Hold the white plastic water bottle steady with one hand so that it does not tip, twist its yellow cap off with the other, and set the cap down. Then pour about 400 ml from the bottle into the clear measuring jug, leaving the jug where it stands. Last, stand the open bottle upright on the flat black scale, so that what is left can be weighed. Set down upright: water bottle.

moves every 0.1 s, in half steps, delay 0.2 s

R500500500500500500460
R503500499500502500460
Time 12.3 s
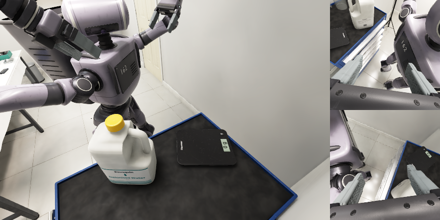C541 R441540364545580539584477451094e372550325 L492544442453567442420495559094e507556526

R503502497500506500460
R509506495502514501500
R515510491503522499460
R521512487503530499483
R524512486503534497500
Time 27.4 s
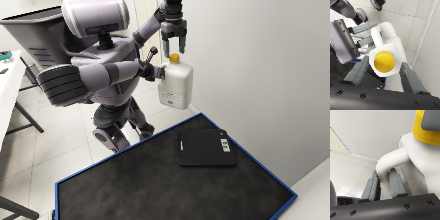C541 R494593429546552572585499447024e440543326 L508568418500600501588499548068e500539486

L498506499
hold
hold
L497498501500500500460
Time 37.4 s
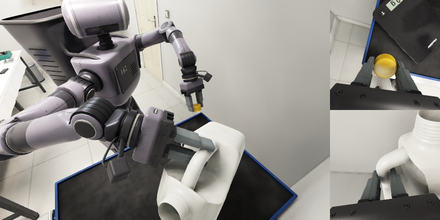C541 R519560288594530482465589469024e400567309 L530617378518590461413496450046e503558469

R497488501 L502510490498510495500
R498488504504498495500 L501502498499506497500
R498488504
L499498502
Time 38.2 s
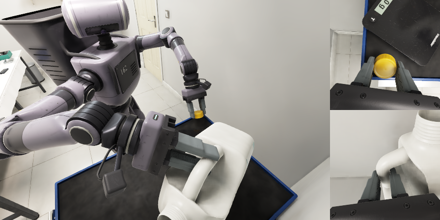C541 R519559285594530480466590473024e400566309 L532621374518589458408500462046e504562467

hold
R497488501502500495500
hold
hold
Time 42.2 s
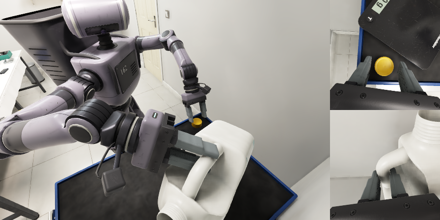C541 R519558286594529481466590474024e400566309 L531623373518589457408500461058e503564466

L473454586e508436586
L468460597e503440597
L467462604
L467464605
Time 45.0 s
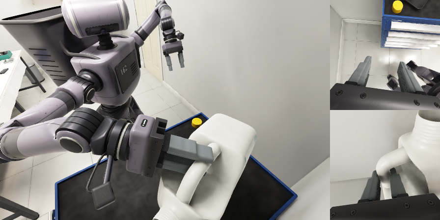C541 R516557283596522484476596488024e397572308 L511593437518589458408500461058e495540532

R485486489519500482500
R485486489519502482500
R487488490517502481500
R490488493514500482500
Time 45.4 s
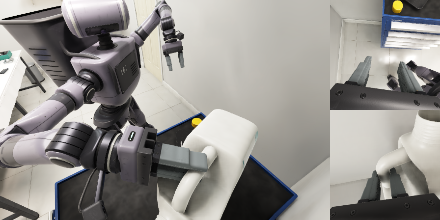C541 R513557281598516486484599498024e395575308 L511593437518589458408500461058e495540532

R493490497510500487500
R495488498509500491500
R496488500506500492500
hold
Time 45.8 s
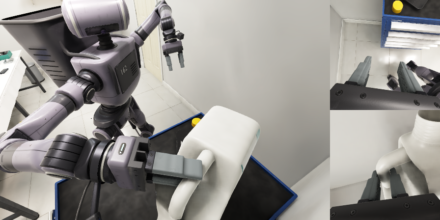C541 R512557279599510487491599506024e394579308 L511593437518589458408500461058e495540532

hold
R498486505506500492500
hold
hold
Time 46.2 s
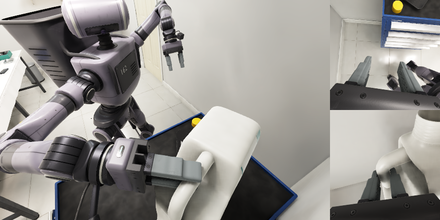C541 R511557278599510487491599507024e394579308 L511593437518589458408500461058e495540532

hold
hold
hold
R497486503
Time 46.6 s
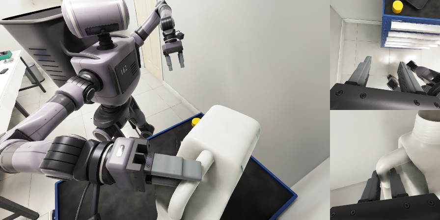C541 R511557278599509487492599508024e394579308 L511593437518589458408500461058e495540532

hold
R497486503
hold
hold
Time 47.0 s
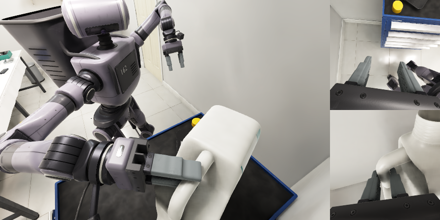C541 R511557278599509487492599508024e394579308 L511593437518589458408500461058e495540532

hold
hold
hold
R494488499507500488500
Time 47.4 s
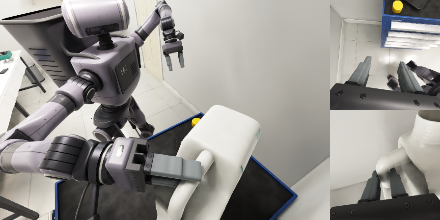C541 R511557278599509487492599508024e394579308 L511593437518589458408500461058e495540532

R491486496513500486500
R490486493515500485500
R490486493514502484500
R490488493514502484500
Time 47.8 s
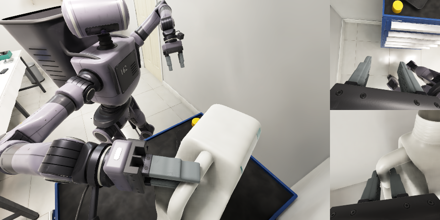C541 R511557278599507488494599511024e393580308 L511593437518589458408500461058e495540532

R490488493514500484500
R488484493514500482500
R489484495514500484500
R493486497510502487500
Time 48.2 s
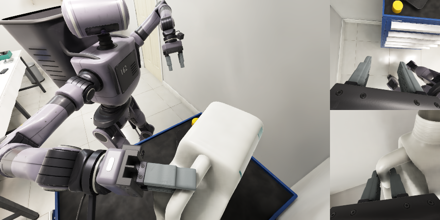C541 R509556275599501488501598518024e392582309 L511593437518589458408500461058e495540532

R496486500
R497488503505500493500
hold
hold
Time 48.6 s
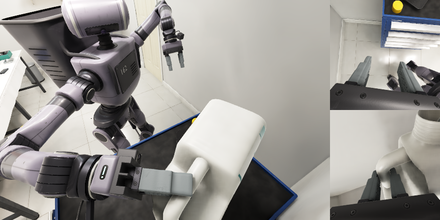C541 R508556274599497487506597523024e392584309 L511593437518589458408500461058e495540532

R498488505
hold
hold
R495488502506500492500
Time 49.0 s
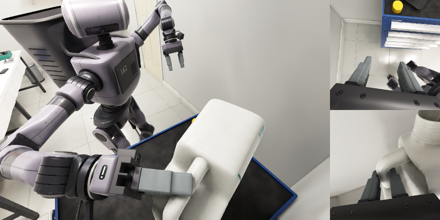C541 R508556274599498487505597523024e392584309 L511593437518589458408500461058e495540532

R495488502507500490500
hold
R497490503505500493500
hold
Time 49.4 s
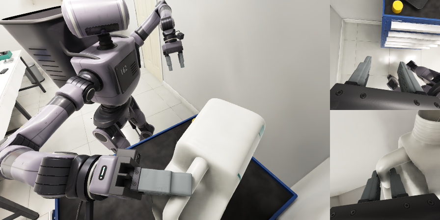C541 R508556274599497487506597524024e392584309 L511593437518589458408500461058e495540532

R497488503
hold
hold
hold
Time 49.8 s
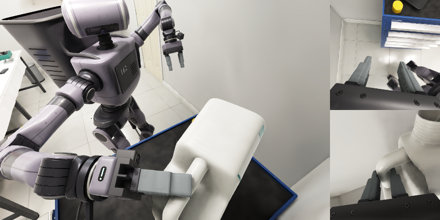C541 R508556274599497487506597525024e392584309 L511593437518589458408500461058e495540532

R497490503506500492500
hold
hold
hold
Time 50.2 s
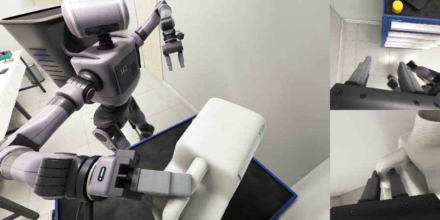C541 R508556274599496487507596525024e392584309 L511593437518589458408500461058e495540532

hold
hold
R496492505
hold
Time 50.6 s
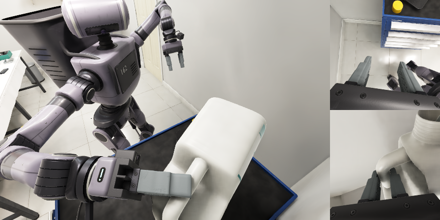C541 R508556274599496487507596525024e392584309 L511593437518589458408500461058e495540532

hold
hold
hold
hold
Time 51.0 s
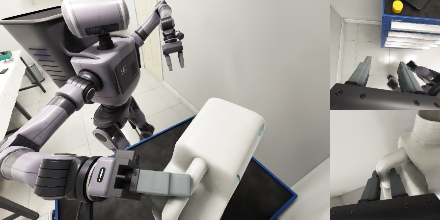C541 R507556274599496487507596526024e391585309 L511593437518589458408500461058e495540532

R497490501505500493500
R494490499506500492500
R494488499506500492500
hold
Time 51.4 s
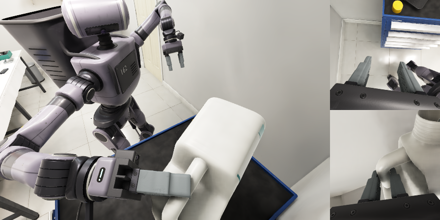C541 R507556274599496487507596526024e392585309 L511593437518589458408500461058e495540532

R498490504
hold
hold
hold
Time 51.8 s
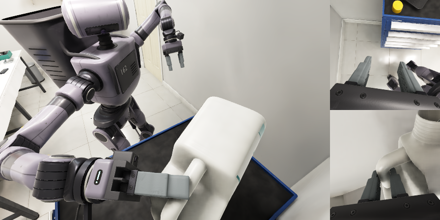C541 R507555273599495487509596527024e391585309 L511593437518589458408500461058e495540532

hold
hold
hold
hold
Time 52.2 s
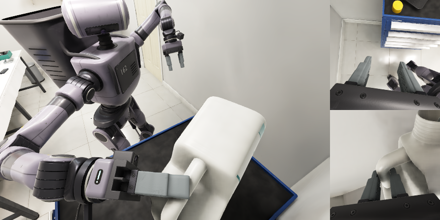C541 R507555273599495487509596527024e391585309 L511593437518589458408500461058e495540532

hold
hold
hold
hold
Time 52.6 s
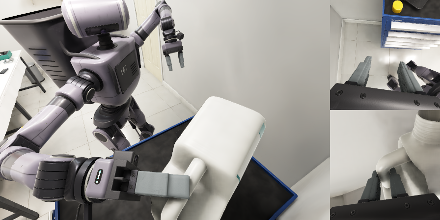C541 R507555273599495487509596527024e391585309 L511593437518589458408500461058e495540532

hold
hold
hold
hold
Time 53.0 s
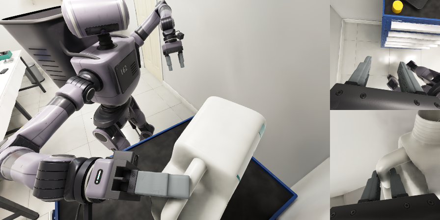C541 R507555273599495487509596527024e391585309 L511593437518589458408500461058e495540532

hold
hold
hold
hold
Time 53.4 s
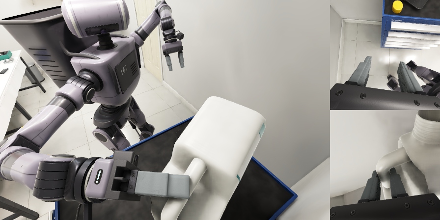C541 R507555273599495487509596527024e391585309 L511593437518589458408500461058e495540532

hold
hold
hold
hold
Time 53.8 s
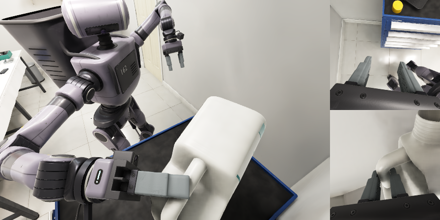C541 R507555273599494487509596527024e391585309 L511593437518589458408500461058e495540532

hold
hold
hold
hold
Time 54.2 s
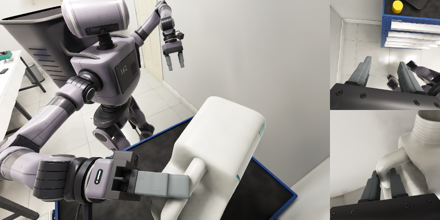C541 R507555273599494487509596527024e391585309 L511593437518589458408500461058e495540532

hold
hold
hold
hold
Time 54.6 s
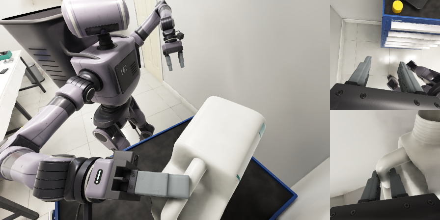C541 R507555273599494487509596527024e391585309 L511593437518589458408500461058e495540532

hold
hold
hold
hold
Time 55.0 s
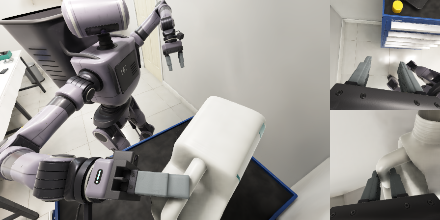C541 R507555273599494487509596527024e391585309 L511593437518589458408500461058e495540532

R498494504
R502496510497500501500
R508498517490500507500
R514496522484500511500
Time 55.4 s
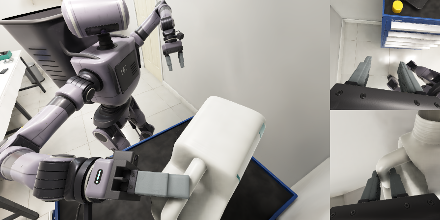C541 R507555273599494487509596527024e391585309 L511593437518589458408500461058e495540532

R515492524479500513500
R515492524479498513500
R514492524482498512500
R513492521482500512500
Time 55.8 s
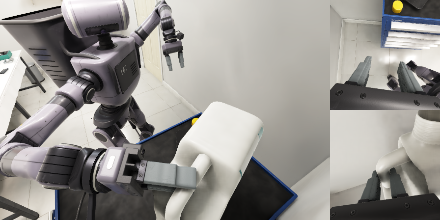C541 R510556277599504487498599514024e393581309 L511593437518589458408500461058e495540532

R514490524481500513500
R515492524481500513500
R515494524482500512500e518476499
R517498525482498512500e520476500
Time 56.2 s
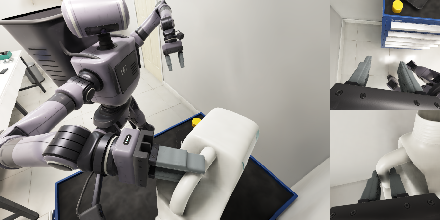C541 R513556281598515486484599497024e395575308 L511593437518589458408500461058e495540532

R517498525484498512500e522472501
R514496522485500509500e517478501
R510496517489500506500e513484501
R502498510e506492501
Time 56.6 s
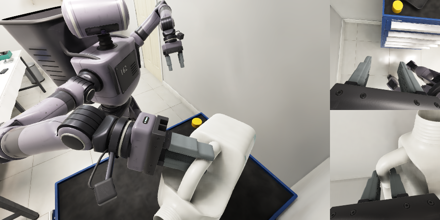C541 R518557286595527482470593481024e400568309 L511593437518589458408500461058e495540532

Re503498499
R497492503502500496500
hold
hold
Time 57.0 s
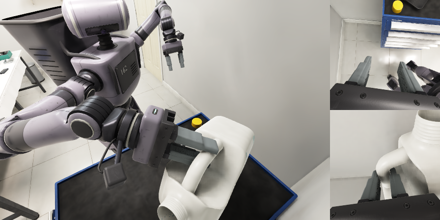C541 R519557288594529481467592477024e400567309 L511593437518589458408500461058e495540532

hold
hold
R499494502
R500496500
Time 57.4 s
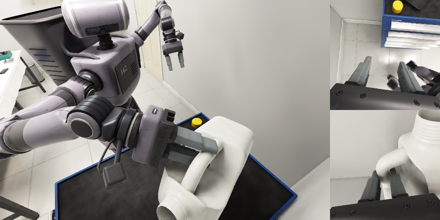C541 R519557288594529481467591477024e400566309 L511593437518589458408500461058e495540532

hold
hold
hold
hold
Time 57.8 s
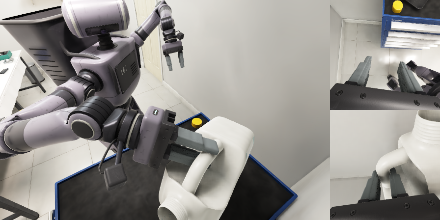C541 R519558288594529481467591477024e400566309 L511593437518589458408500461058e495540532

R498492504502500496500
hold
hold
hold
